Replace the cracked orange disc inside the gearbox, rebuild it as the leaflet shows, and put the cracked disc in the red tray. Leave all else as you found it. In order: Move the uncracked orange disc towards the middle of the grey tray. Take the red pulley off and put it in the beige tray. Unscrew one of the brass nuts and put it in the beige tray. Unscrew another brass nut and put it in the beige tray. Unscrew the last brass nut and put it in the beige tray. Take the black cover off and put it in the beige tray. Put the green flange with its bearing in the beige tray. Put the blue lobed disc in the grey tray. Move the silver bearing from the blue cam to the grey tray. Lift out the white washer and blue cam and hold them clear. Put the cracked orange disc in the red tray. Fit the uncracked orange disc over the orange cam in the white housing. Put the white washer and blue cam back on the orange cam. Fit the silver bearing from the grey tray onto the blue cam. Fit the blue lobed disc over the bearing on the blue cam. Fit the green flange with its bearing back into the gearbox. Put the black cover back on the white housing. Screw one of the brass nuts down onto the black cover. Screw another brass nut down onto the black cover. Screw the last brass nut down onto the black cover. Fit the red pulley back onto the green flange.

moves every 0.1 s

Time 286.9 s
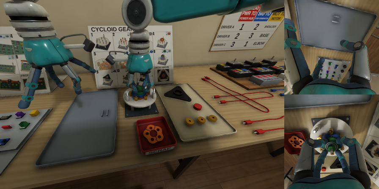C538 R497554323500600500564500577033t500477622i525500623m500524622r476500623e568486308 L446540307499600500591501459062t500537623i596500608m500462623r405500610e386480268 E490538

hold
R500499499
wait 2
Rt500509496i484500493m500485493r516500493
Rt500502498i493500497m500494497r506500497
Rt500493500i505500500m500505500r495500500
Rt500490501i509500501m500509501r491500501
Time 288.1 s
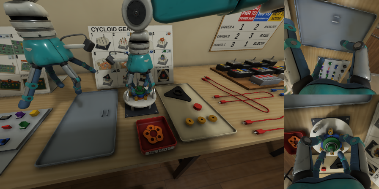C538 R497554323500600500564500577053t500466623i533500623m500533623r467500623e568486308 L446540307499600500591501459062t500537623i596500608m500462623r405500610e386480268 E490538

R501492499
R501482499501499500500
R507475502501494500500
R518474505500485500500
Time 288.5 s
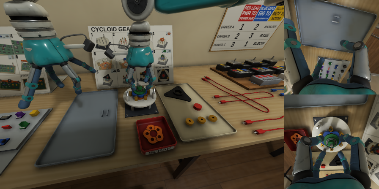C538 R498549323500600501563500578054t500467623i533500623m500533623r467500623e570483308 L446540307499600500591501459062t500537623i596500608m500462623r405500610e386480268 E490538

R531480509500475500500
R541489514500466500500
R547497516500462499500
R548500516500460499500e539492493
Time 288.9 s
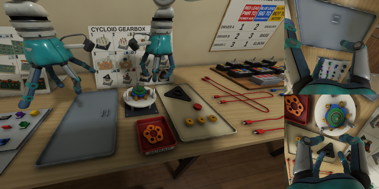C538 R515543329500600501518499598054t500467623i533500623m500533623r467500623e585479307 L446540307499600500591501459062t500537623i596500608m500462623r405500610e386480268 E490538

R545507515500464499500e534494492
R542517515500470500500
R537526512500477500500
R532531511500484500500
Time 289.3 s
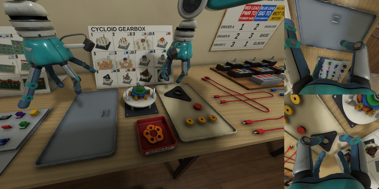C538 R534550336499600500473499596054t500467623i533500623m500533623r467500623e598479304 L446540307499600500591501459062t500537623i596500608m500462623r405500610e386480268 E490538

R525529509500489500500
R519523506500491499500
R513515504501494499500
R506506502
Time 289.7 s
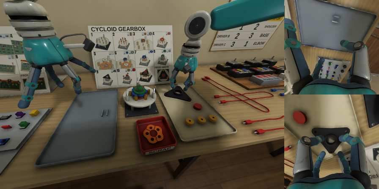C538 R542561339500600501460500591054t500467623i533500623m500533623r467500623e601484301 L446540307499600500591501459062t500537623i596500608m500462623r405500610e386480268 E490538

hold
R500498499500500500500
hold
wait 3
R500506499
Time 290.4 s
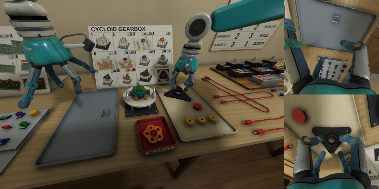C538 R543561339500600501459499591054t500467623i533500623m500533623r467500623e601484301 L446540307499600500591501459062t500537623i596500608m500462623r405500610e386480268 E490538

R500514500
R500515500
R500512499
R500509499
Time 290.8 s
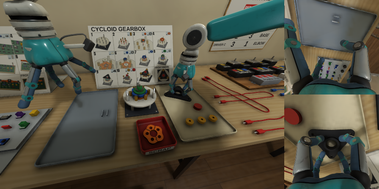C538 R543567339500600501459500591054t500467623i533500623m500533623r467500623e600488301 L446540307499600500591501459062t500537623i596500608m500462623r405500610e386480268 E490538

R500506499
R500502500
hold
R500499499
hold
Rt500504500i495500500m500496500r505500500
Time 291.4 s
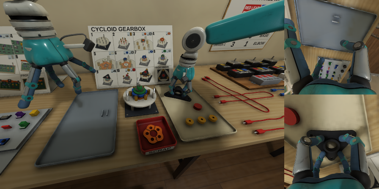C538 R543570339500600501459499591054t500467623i533500623m500533623r467500623e600489301 L446540307499600500591501459062t500537623i596500608m500462623r405500610e386480268 E490538

Ri494500500m500495500
R500498499t500504500m500495500r506500500
Rt500504500i494500500m500495500r506500500
Rt500504500i494500500m500495500r506500500
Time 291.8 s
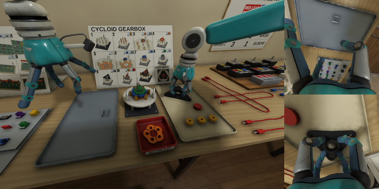C538 R543570339500600501459500591045t500471623i528500624m500529623r472500623e600489301 L446540307499600500591501459062t500537623i596500608m500462623r405500610e386480268 E490538

Rt500504500i499500499m500495500r501500499
Rt500501500i496500499m500498500r503500499
Rt500508497i486500495m500489496r513500495
Rt500514494i477500490m500479490r523500490
Rt500519492i472500486m500474487r528500486
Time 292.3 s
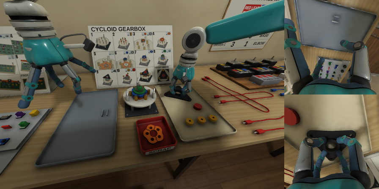C538 R543569339500600501459499591039t500473623i526500623m500525623r474500623e600489301 L446540307499600500591501459062t500537623i596500608m500462623r405500610e386480268 E490538

Rt500518492
R500496499m500476489
R500493499
R500490499
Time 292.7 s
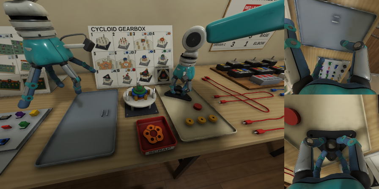C538 R543568339500600501459500591038t500473623i526500623m500525622r475500623e600489301 L446540307499600500591501459062t500537623i596500608m500462623r405500610e386480268 E490538

R500489499
R500488499
R501488499
R501492499
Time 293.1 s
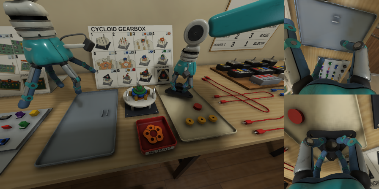C538 R543564339500600501459499591038t500473623i526500623m500525622r475500623e601486301 L446540307499600500591501459062t500537623i596500608m500462623r405500610e386480268 E490538

hold
Ri473499487m500477489r526499488
hold
R499497499
R494490497500498500500
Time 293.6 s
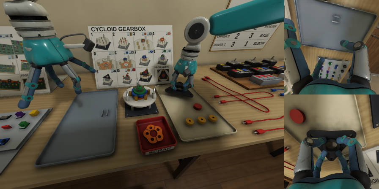C538 R543563339500600501459500591038t500473623i526500623m500525622r475500623e601486301 L446540307499600500591501459062t500537623i596500608m500462623r405500610e386480268 E490538

R488481495500497500500e495489504
R483473493500496500500i473499487r526499488e494484505
R478468490500494500500i473499487r526499488
R472466489500492500500i473499487r526499488
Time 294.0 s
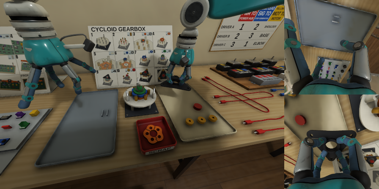C538 R534551336500600501452499588038t500473623i526500623m500525622r475500623e598480303 L446540307499600500591501459062t500537623i596500608m500462623r405500610e386480268 E490538

R468467487500490500500i473499487r526498488
R463473486500488500500i473498487r526498488
R458481484500486500500t500519491i473498486r526498487
R456490483500485500500i473498487r526498487
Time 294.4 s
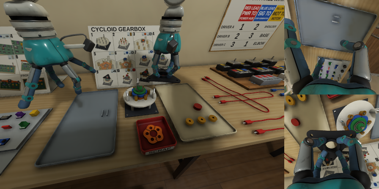C538 R517541330500600501436499577038t500473623i526500623m500525622r475500623e588476307 L446540307499600500591501459062t500537623i596500608m500462623r405500610e386480268 E490538

R456496484500484500500i473498486r526498487
R459498485500485500500i473498487r526498487e461500505
R464499487500487500500i473498487r526498487e466498503
R474504491500491500500i473498487r526498487e477503500
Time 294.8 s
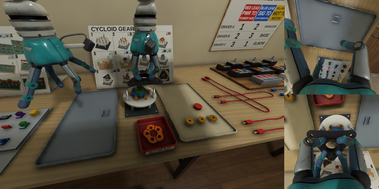C538 R500541324500600500421500562038t500473623i526500623m500525622r475500623e572476309 L446540307499600500591501459062t500537623i596500608m500462623r405500610e386480268 E490538

R484509494500494500500i473498487r526498488
R494507497i473498487r526498487
R499502498i473498487r526498487
Ri473498486r526498487
R500498499i473498486r526498487
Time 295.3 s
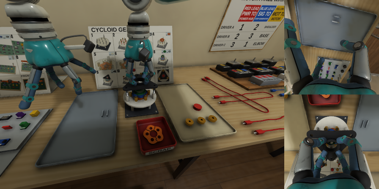C538 R497545323500600500419500559038t500473623i526500623m500525622r475500623e568479309 L446541307499600500591501459062t500537623i596500608m500462623r405500610e386480268 E490538

Ri473498486r526498487
Ri473497486m501477489r526497487
Ri473497487m501477489r526497487
Ri473497487m501477489r526497487
Ri473497486m501477489r526497487
Ri473497486m501477489r526497487
R500499499i473497487m501477489r526497487
R500501499i473497487m501477489r526497487
R501504498i473497487m501477489r526497487
